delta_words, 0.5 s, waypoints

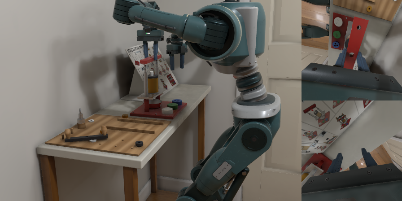R 130 303 1795, 0 100 0, 76 0 65, 59. L -6 211 1525, 0 100 0, -93 0 36, 32. Base. Camera 455, -1 26 97, 100 3 0

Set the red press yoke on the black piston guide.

R right 0 L down 13 close 32 B500500500
